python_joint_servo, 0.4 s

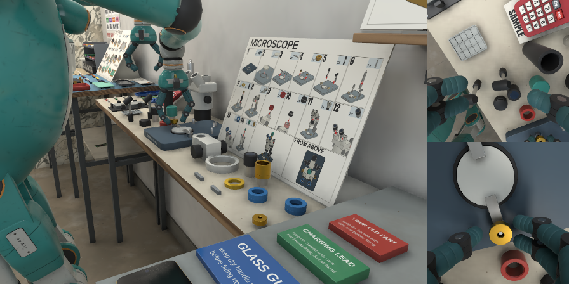R joints 81 17 -80 77 -104 80 90, 430 49 47, 0 -1 -100, -97 24 0, 31, tips 0 -25 145, 12 24 146, -12 24 146. L joints 70 74 -63 108 -91 85 19, 428 295 172, 0 0 -100, 86 -51 0, 57, tips 0 38 136, 12 -37 137, -12 -37 137. Torso joints 487. Base. Camera 34 -898 305, 46 83 -31, 87 -49 0
right.servo_j([1.407, 0.300, -1.390, 1.339, -1.815, 1.400, 1.573])
right.gripper.move(0.031)
right.move_thumb(0.000, -0.025, 0.145)
right.move_index(0.012, 0.024, 0.146)
right.move_middle(-0.012, 0.024, 0.146)
left.servo_j([1.221, 1.299, -1.103, 1.894, -1.589, 1.488, 0.331])
left.gripper.move(0.057)
left.move_thumb(0.000, 0.038, 0.136)
left.move_index(0.012, -0.037, 0.137)
left.move_middle(-0.012, -0.037, 0.137)
torso.move(0.487)
base.move(0.000, 0.000, 0.000)

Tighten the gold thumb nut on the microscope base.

right.servo_j([1.450, 0.300, -1.447, 1.338, -1.768, 1.356, 0.712])
right.gripper.move(0.032)
right.move_middle(-0.012, 0.025, 0.146)
left.gripper.move(0.058)
left.move_thumb(0.000, 0.038, 0.135)
